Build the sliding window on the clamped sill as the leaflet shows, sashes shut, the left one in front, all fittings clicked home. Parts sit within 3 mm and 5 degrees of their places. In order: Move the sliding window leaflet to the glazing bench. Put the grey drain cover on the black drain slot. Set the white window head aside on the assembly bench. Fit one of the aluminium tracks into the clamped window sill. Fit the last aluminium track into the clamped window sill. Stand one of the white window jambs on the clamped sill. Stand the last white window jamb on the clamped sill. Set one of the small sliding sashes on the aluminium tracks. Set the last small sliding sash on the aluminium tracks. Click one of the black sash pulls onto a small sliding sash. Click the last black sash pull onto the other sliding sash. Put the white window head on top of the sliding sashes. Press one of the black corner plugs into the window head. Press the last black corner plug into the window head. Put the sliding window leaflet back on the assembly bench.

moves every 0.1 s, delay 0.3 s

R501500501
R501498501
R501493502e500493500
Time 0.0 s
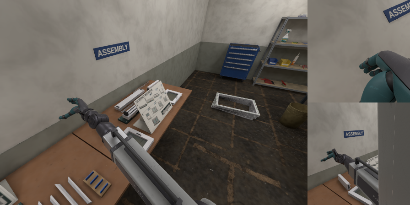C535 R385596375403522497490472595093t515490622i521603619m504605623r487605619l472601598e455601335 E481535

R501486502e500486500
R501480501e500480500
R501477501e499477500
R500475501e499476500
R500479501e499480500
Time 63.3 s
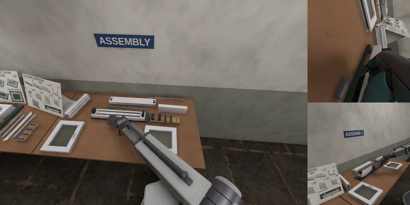C548 R425705381506581558401500511039t515507622i515586622m507536587r491531579l482532571e467654335 E505548

R502509501t499498500i500499500
R501511501500499500500t500501500i500501500
R501511501
R501509501t500502500
R501507501
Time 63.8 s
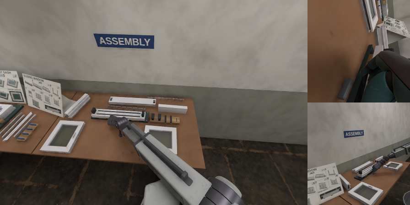C548 R426708381506581558400500510036t515509622i515582623m507536587r491531578l482532571e467656335 E505548

hold
hold
hold
Rt501503500i500496500
Rt501504500i500495500
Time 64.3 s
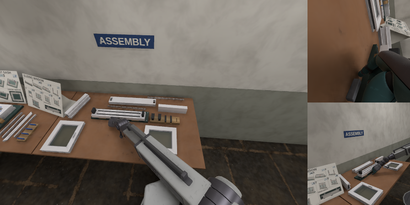C548 R426712381505581558400500509036t515510622i515585623m507536587r491531578l482532571e467660335 E505548

Ri500495500
Rt500503500i500494500
Ri500494500
Rt501502500i500495500
Rt501503500i500495500
Rt501504500
Rt500504500i499496500
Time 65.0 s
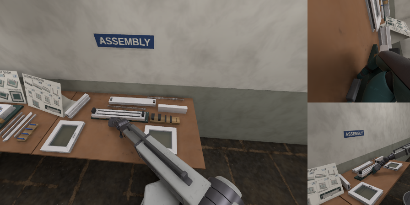C548 R426712381505581558400500509027t515514622i515577623m507536587r491531578l482532571e467660335 E505548

Rt501500500i499500500
Rt501509499i501491499m500500498r500499498l501500499
Rt502518496i503481497m500498496r500499496l502499496
Rt502525493i504476494m500498496
Rt502520495i503481496m500498496r500499496l502499496
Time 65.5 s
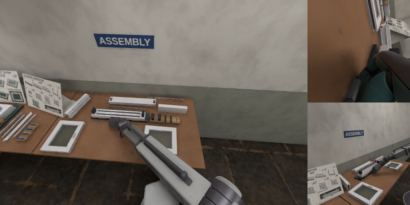C548 R426712381505581558400500509023t515516622i515573623m507536587r491531578l482532571e467660335 E505548

Rt501515497i501486497m500498496r500499496l502500496
Rt501512498i501488498m500498496r500499496l501499496
Rm500499496r500499496l501499496
Rt501512498m500499496r500499496l501499496
Rm500499496r500499496l501500497
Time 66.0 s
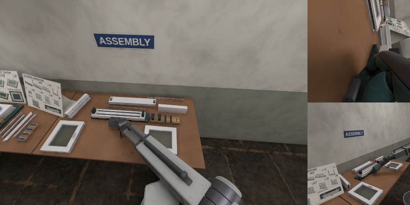C548 R426712381505581558400500509020t515518622i516571623m507533581r492530574l483531565e467660335 E505548

R501497501m500499496r500499496
R501492501m500499496r500499496l500501499
R501487500
R502482500m500500497r500500497l500501499
R503480499500499501500
R504482495499499502500
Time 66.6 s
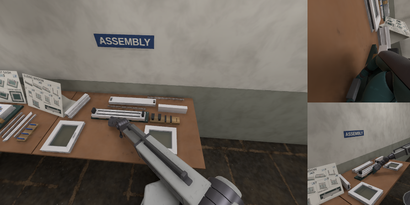C548 R426710381505581558400500509019t515517622i516571623m507531574r492528568l484530559e467658335 E505548

R505488498m500501498r500501497
R504496506500499500500
R503501509500498499500
hold
hold
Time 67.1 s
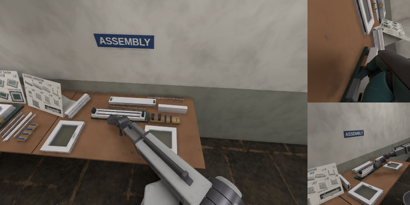C548 R427701379503582557400498508019t515517622i516571623m507532571r492528565l483531557e469651334 E505548

hold
R501500503501503500500
R501500505501505501500
R501500506501506501500
R501500506501507501500
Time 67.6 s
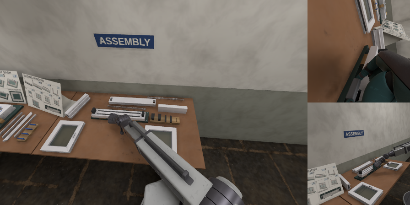C548 R427702381503582558400499507019t515517622i516571623m507532570r492529564l483531557e470651336 E505548

R500500506501505501500
R500500506501503501500
R501500505
R501499505
R499500505t502515497i500485497
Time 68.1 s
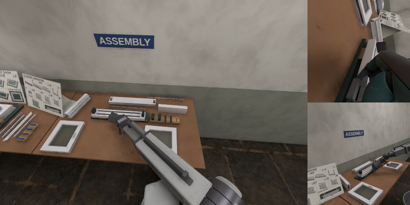C548 R427702384508581558402498517019t515517622i516571623m507532570r492529564l483531557e468652336 E505548

R498500505t502518496i500483497
R499500505500499500500t503522495i501483496
R501500505501497500500t503526494i501482496
R502500505501496500500t503529492i501480495
R502500505500496500500t503530492i501479495
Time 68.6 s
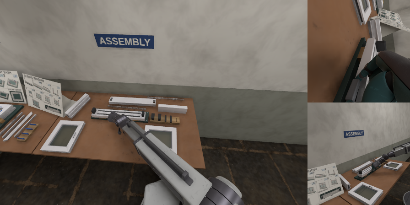C548 R427702385508581559402497518020t515515622i517569623m507532570r492529564l483531557e467652337 E505548

R502500506500495500500t503529492
R503500507500495500500t503528493
R503500507500497501500
R503500507501499501500t501527493i503477494
hold
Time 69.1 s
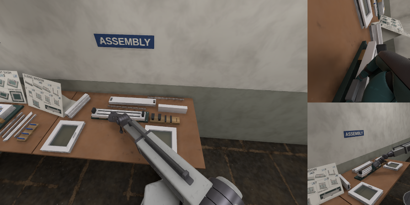C548 R427702386504581559400498509020t516516622i516568623m507532570r492529564l483531557e469652339 E505548

hold
hold
R501501505500499499500
R501500504499498499500t498526493
R501500504499498499500
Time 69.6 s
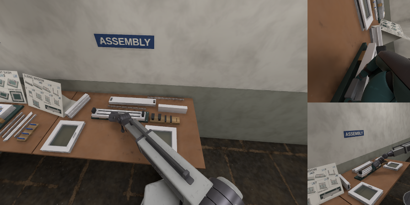C548 R427702386502581559400497506019t518517622i517570623m507532570r492529564l483531557e470652340 E505548

R500499503
hold
R500499504501499500500t496526493
hold
R501500505
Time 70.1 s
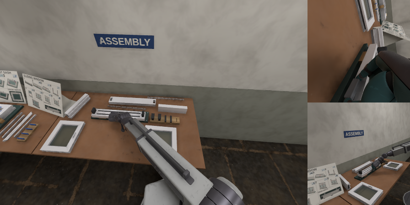C548 R427701386502581558400499504019t519517622i516570623m507532570r492529564l483531557e470651341 E505548

R501500506
R501500507t494526493
hold
hold
R501500506500501500500
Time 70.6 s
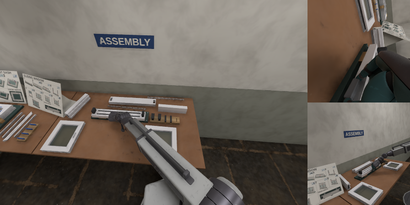C548 R427701386502581558400500504019t520517622i516569623m507532570r492529564l483531557e469651341 E505548

R501500505500502500500
R501501504501502500500t493526493i502476494
R500501504501503500500
R500500503501503500500
R501500503501502500500
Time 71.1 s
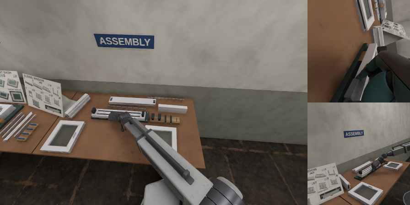C548 R427701386503582558400500506019t519517622i517569623m507532570r492529564l483531557e469651341 E505548

hold
R500500503500501500500
R499500504
R498500504
R499500505
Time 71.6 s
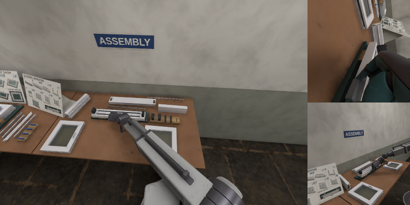C548 R427701386505581558400499509019t516517622i516570623m507532570r492529564l483531557e468651339 E505548

R499500505
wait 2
R500500505501499500500
R501500504501498500500
R501500503500497500500
R501500502500497500500
